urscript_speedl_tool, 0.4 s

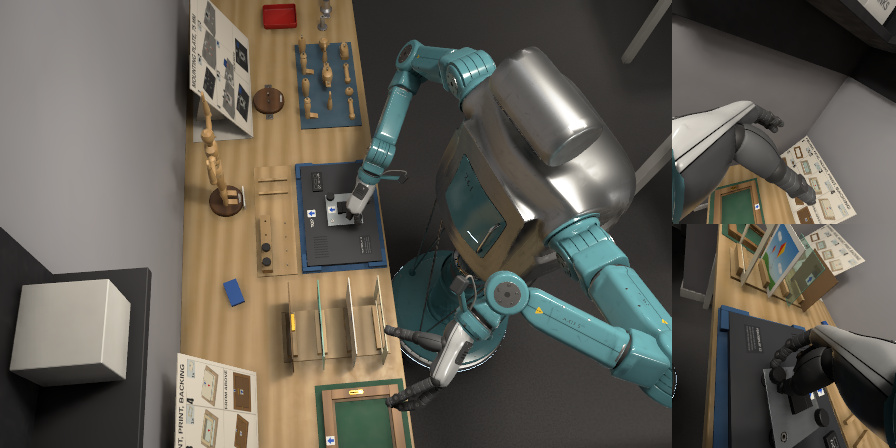R 103 1535 788, 0 100 1, -60 1 -80, 1, tips 2 35 124, 29 57 124, 6 45 69. L 119 982 224, -87 49 4, -1 -11 99, 96, tips 15 12 123, 21 -106 124, 4 -106 125. Base. Camera 1591, 2 90 44, 100 -3 0

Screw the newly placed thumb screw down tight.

speedl(in_tool([0.000, 0.000, 0.000, 0.00, 0.00, 0.00]), a=5) # right
rq_move(255) # right
set_thumb([0.013, -0.005, -0.002]) # right
set_index([-0.006, 0.002, 0.000]) # right
set_middle([0.000, 0.000, 0.000]) # right
speedl(in_tool([0.000, 0.000, 0.000, 0.00, 0.00, 0.00]), a=5) # left
rq_move(0) # left
set_thumb([0.000, 0.000, 0.000]) # left
set_index([0.000, 0.000, 0.000]) # left
set_middle([0.000, 0.000, 0.000]) # left
set_base([0.000, 0.000, 0.000])
